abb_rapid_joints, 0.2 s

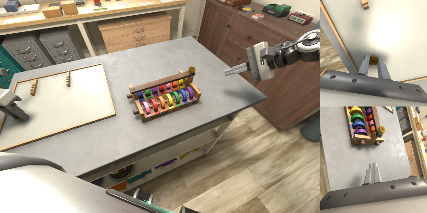R joints 88 38 -97 73 -49 49 55, 577 -95 117, 17 72 -68, 56 50 67, 0. L joints 86 112 -104 97 -90 72 -4, 216 597 21, 0 0 -100, 19 -98 0, 23. Torso joints 423. Base. Head 18 52. Camera 112 23 429, 59 19 -79, 31 -95 0
T_ROB_R: MoveAbsJ [87.6,38.0,-97.4,72.7,-49.0,49.5,55.5], vmax, fine, tool0;
T_ROB_R: g_MoveTo 0.0;
T_ROB_L: MoveAbsJ [86.1,111.9,-104.1,96.5,-90.4,72.3,-4.4], vmax, fine, tool0;
T_ROB_L: g_MoveTo 23.3;
Set_torso [422.6];
Set_base [0.0,0.0,0.0];
Set_head [17.9,51.9];

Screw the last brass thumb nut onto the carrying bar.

T_ROB_R: MoveAbsJ [87.1,37.5,-96.7,71.6,-48.8,50.9,52.9], vmax, fine, tool0;
T_ROB_L: MoveAbsJ [86.0,112.3,-102.8,97.4,-90.5,73.5,-3.7], vmax, fine, tool0;
T_ROB_L: g_MoveTo 13.4;
Set_head [17.8,51.9];
